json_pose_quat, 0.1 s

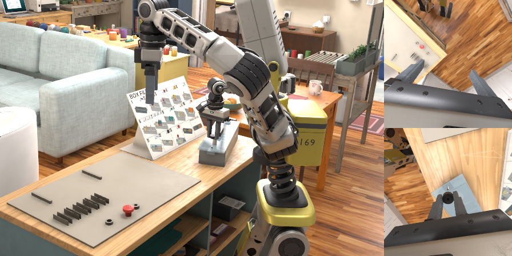R 186 -414 141, 0 0 -100, 83 -56 0, 25. L 392 242 511, 0 0 -100, 0 100 0, 110. Base. Camera 303 1457 878, -1 -94 -35, -100 0 5
{"right": {"position": [0.186, -0.414, 0.141], "rotation": [0.003, 0.883, 0.469, 0.000], "gripper": 0.025}, "left": {"position": [0.392, 0.242, 0.511], "rotation": [0.000, 0.002, 1.000, 0.001], "gripper": 0.110}, "base": [0.000, 0.000, 0.000]}

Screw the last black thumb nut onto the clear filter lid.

{"right": {"position": [0.186, -0.414, 0.136], "gripper": 0.000}}
